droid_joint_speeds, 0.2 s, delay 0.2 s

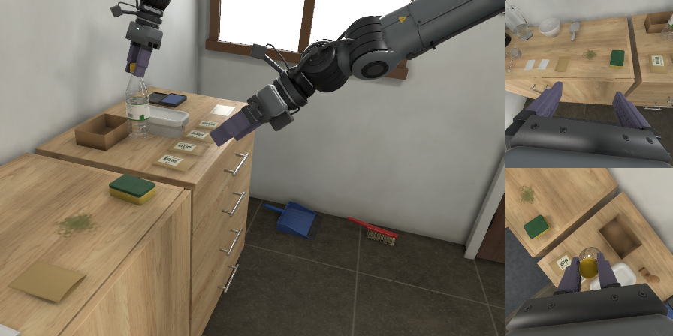R joints 25 33 -38 84 -56 -46 -110, 528 -216 1037, 32 13 -94, 37 -93 0, 31. L joints 9 64 -58 106 2 -18 -147, 444 277 1053, 66 -33 -67, -64 -71 -29, 94. Torso joints 728. Base. Camera 710 910 1356, -40 -78 -48, -91 41 8

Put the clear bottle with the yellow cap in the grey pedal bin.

[-0.16, 0.18, 0.29, 0.43, -0.53, -0.23, 1.00, 0.70, 0.01, 0.00, 0.00, 0.00, -0.01, 0.00, 0.00, 0.00, 0.000, 0.000, 0.000, 0.00]
